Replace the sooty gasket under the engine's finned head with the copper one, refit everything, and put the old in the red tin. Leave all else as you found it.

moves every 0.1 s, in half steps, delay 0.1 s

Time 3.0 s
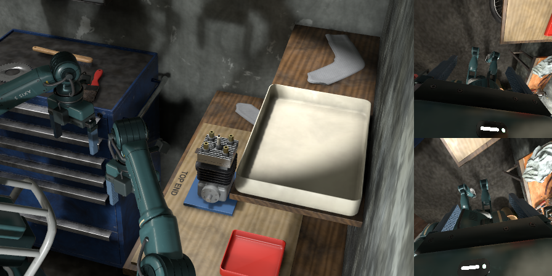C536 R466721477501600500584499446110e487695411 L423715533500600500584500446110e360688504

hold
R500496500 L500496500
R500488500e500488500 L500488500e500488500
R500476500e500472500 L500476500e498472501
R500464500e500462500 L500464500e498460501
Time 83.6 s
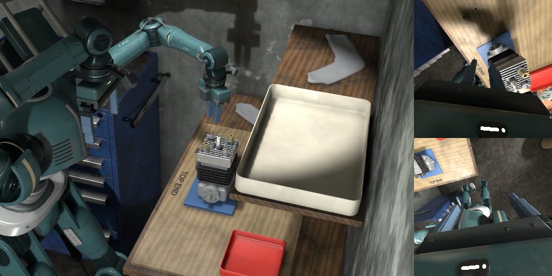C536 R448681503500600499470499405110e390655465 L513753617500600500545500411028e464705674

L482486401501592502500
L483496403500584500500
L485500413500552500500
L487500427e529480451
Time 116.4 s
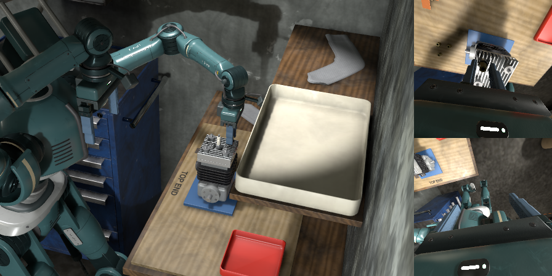C536 R448681503500600499470499405110e390655465 L527758597500600500471500404028e479701655

hold
hold
hold
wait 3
L500498500500456500500
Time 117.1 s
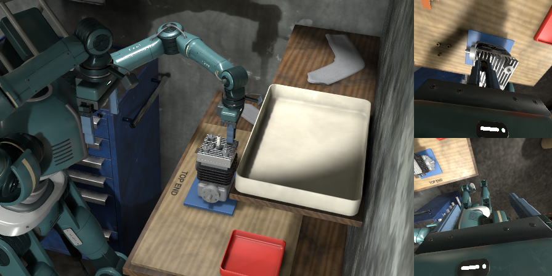C536 R448681503500600499470499405110e390655465 L527758597500600500471500404013e479701655

L500498500500412500500
L500498500498396501500e498488499
L500498500498396501500
L500498500498398501500
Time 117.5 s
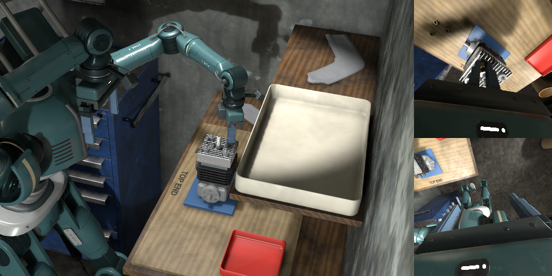C536 R448681503500600499470499405110e390655465 L527758597500600500522500403013e479700655

L500498500498396501500
L500498500498396501500e498490499
L500498500498396501500
L500498500496396501500
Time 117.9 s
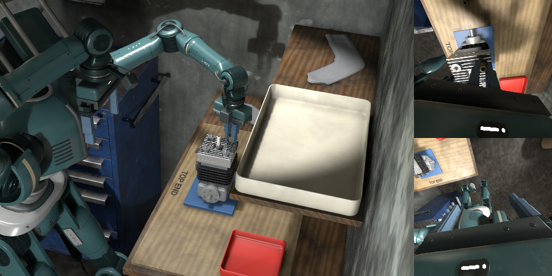C536 R448681503500600499470499405110e390655465 L527758597500600501585500447013e479698654

L500498500496408501510
L502498499498478499509e498494501
L502498499499548498500
L498502499500582500500
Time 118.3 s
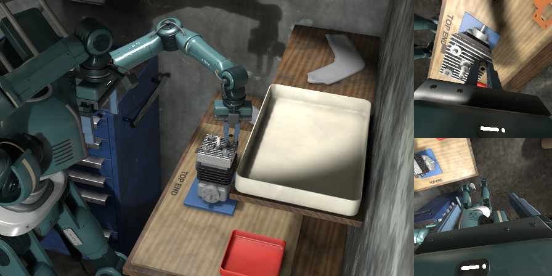C536 R448681503500600499470499405110e390655465 L527757597500600500600500497023e479697654

L498502501500586500500
L500502500500588500500
L500500500500588500500e501506502
L501500502500588500500
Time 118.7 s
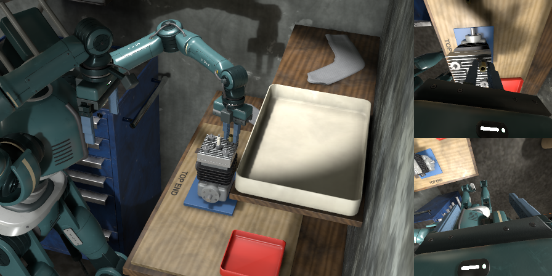C536 R448681503500600499470499405110e390655465 L527757597500600500579500438022e479699654

L500500500500576500478
L500500500500514500500
L500500500500448500500e499488496
L500500500500418500500
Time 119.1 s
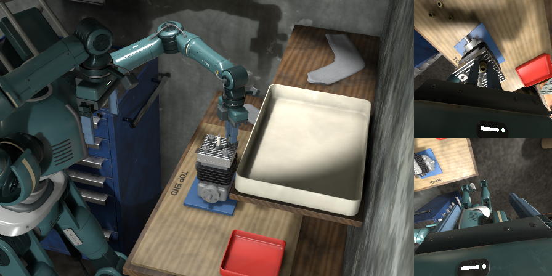C536 R448681503500600499470499405110e390655465 L527758597500600500545500411014e479700655

L500500500500414500500
L500500500500414500500
L500500500498412501500
L500500500498412501500
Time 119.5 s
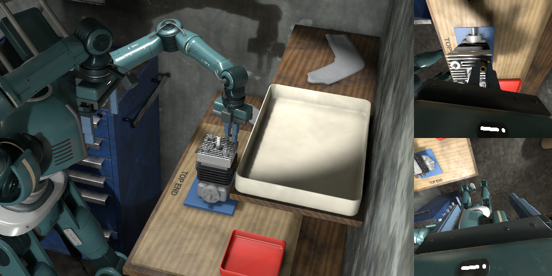C536 R448681503500600499470499405110e390655465 L527757597500600500589500455013e479698654

L500500500498426501510e498490499
L500500500500494500509
L502500499500566500500
L500500500500598500500
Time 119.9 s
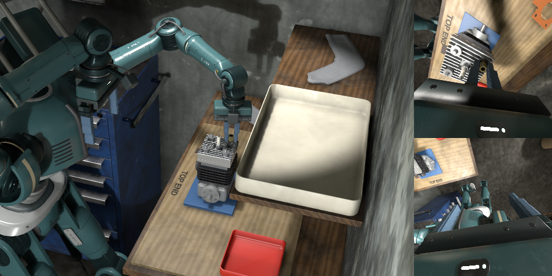C536 R448681503500600499470499405110e390655465 L527757597500600500600500494022e479697654

L500500500500604500500e501506502
L500500500500604500500
L500500500500604500500
L500500500500606500500
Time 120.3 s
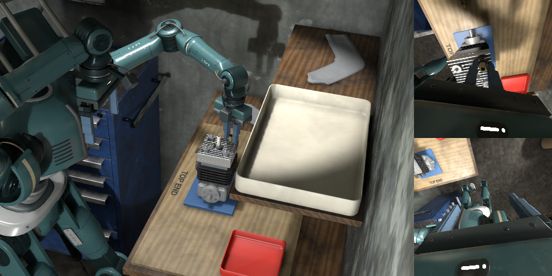C536 R448681503500600499470499405110e390655465 L527757597500600500569500427022e479699654

L500500500499606498500e501504502
L500500500499606498500
L500500500502604499500
L500500500502604499500
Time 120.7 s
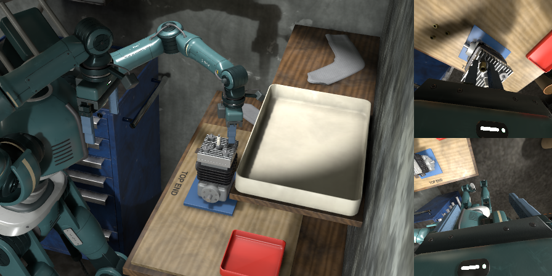C536 R448681503500600499470499405110e390655465 L527757597500600499496499400022e479701655

L500500500502590499478
L500500500500518500500e498496501
L500500500500440500500
L500500500500402500500
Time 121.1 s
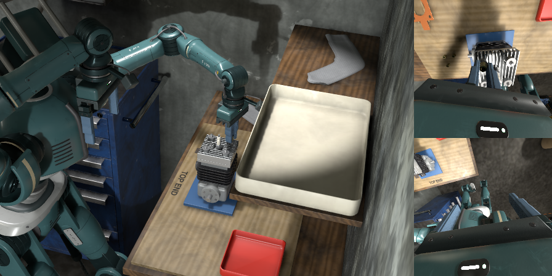C536 R448681503500600499470499405110e390655465 L527757597500600500447500415014e480702655

L500500500498394501500
L500500500498394501500e498488499
L500500500498394501500
L500500500498394501500
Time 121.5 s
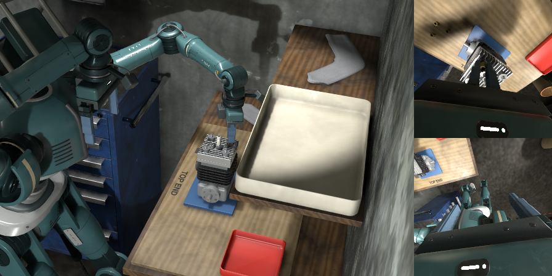C536 R448681503500600499470499405110e390655465 L527757597500600500520500402013e479700655

L500500500498396501500
L500500500498396501500e498490499
L500500500498394501500
L500500500498394501500
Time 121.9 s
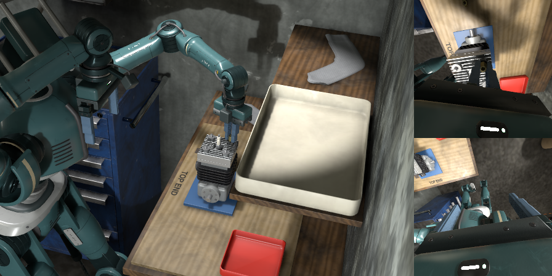C536 R448681503500600499470499405110e390655465 L527757597500600501584500446013e479698654

L500500500498410501510
L500500500498482501509
L502500499498562499500e499500502
L500500500499598498500
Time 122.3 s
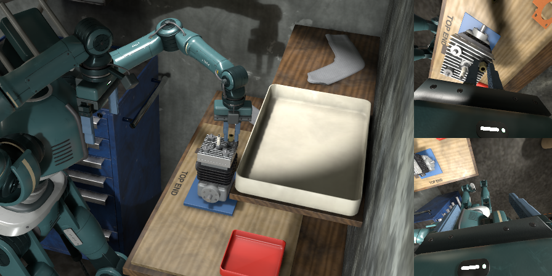C536 R448681503500600499470499405110e390655465 L527757597500600500600500495022e479698654

L500500500500606500500
L500500500500606500500
L500500500502604499500
L500500500502606499500e502504499
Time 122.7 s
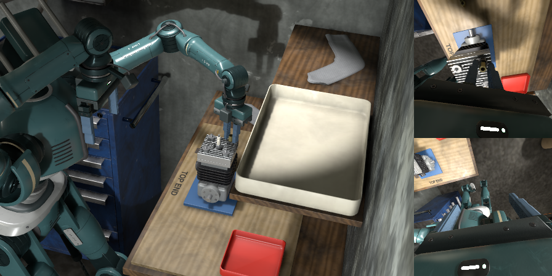C536 R448681503500600499470499405110e390655465 L527757597500600500569500427022e479699655

L500500500500606500500
L500500500500604500500
L500500500499604498500e501504502
L500500500499604498500
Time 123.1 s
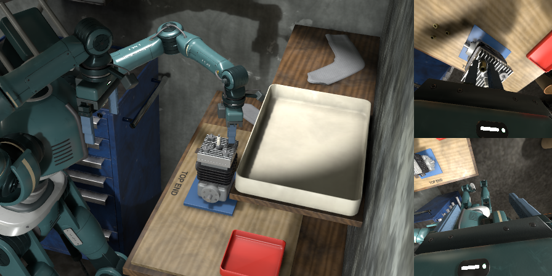C536 R448681503500600499470499405110e390655465 L527757597499600500496500400022e480701655

L500500500502592499478
L501500502502518499500
L500500500500438500500
L500500500498402501500e498490499
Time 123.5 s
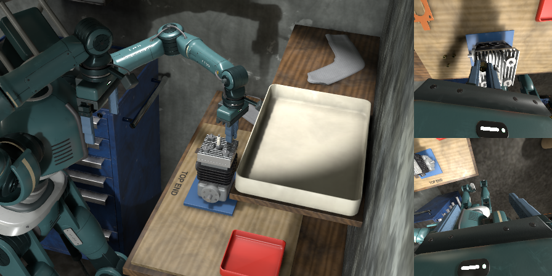C536 R448681503500600499470499405110e390655465 L527757597500600500448500415014e480702655

L500500500498396501500
L500500500498394501500
L500500500498394501500
L500500500498394501500e498488499
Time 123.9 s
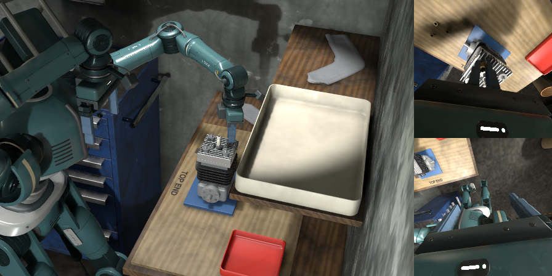C536 R448681503500600499470499405110e390655465 L527757597500600500520500402013e479700655

L500500500498396501500
L500500500498396501500
L500500500496396501500
L500500500496394501500e496490501
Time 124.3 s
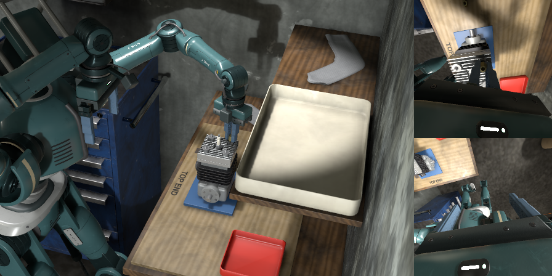C536 R448681503500600499470499405110e390655465 L527757597500600501584501446013e479698654

L500500500498400501500
L502500499498438501500
hold
hold
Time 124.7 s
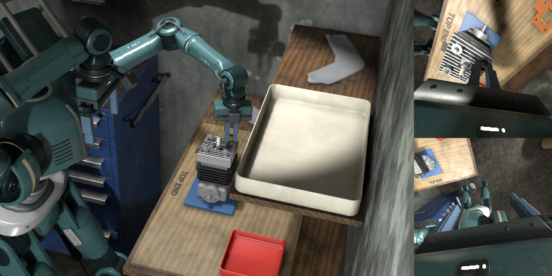C536 R448681503500600499470499405110e390655465 L527757597500600500600500509013e479697654

hold
L502500499499544498510
L502500499499588498509
L500500500500604500500
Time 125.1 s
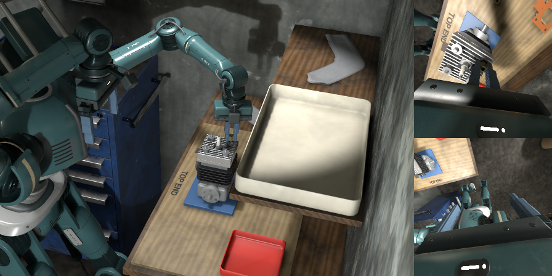C536 R448681503500600499470499405110e390655465 L527757597500600500600500497015e479697654

L498500501500606500500e501506502
L500500500500604500500
L500500500500604500500
L500500500500606500500e501506502
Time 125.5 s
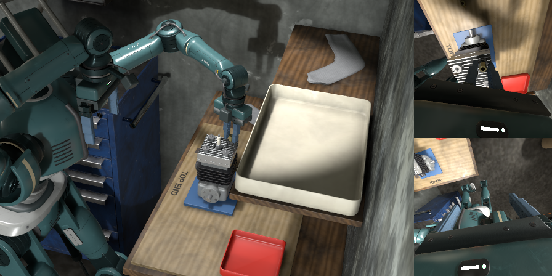C536 R448681503500600499470499405110e390655465 L527757597500600500569500427022e479699654

L500500500499604498500
L500500500501604498500
L500502500502604499500
L500502500502604499500e502504499
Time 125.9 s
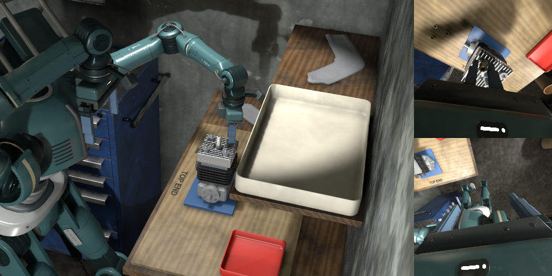C536 R448681503500600499470499405110e390655465 L527757597500600500496500400022e479701655

L500500500500590500478
L500498500500516500500
L500500500500438500500
L500500500500402500500e498490499
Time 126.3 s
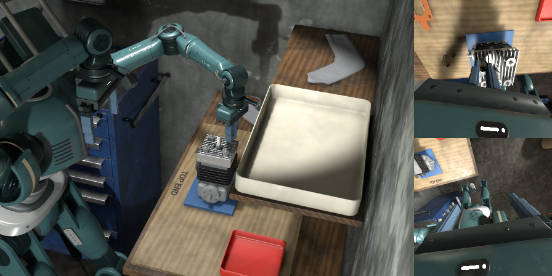C536 R448681503500600499470499405110e390655465 L527757597500600500448500415014e480702655

L500500500498396501500
L500500500498396501500
L500500500498396501500e499492498
L500500500498396501500
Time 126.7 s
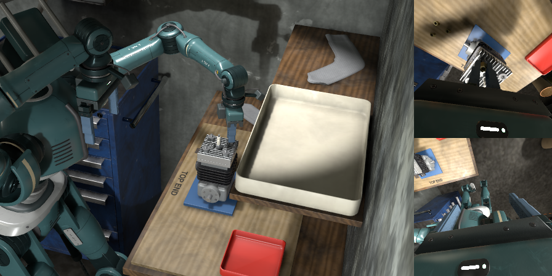C536 R448681503500600499470499405110e390655465 L527757597500600500521500402013e479701655

L500500500498394501500
L500500500498394501500e498490499
L500500500498396501500
L500500500498394501500
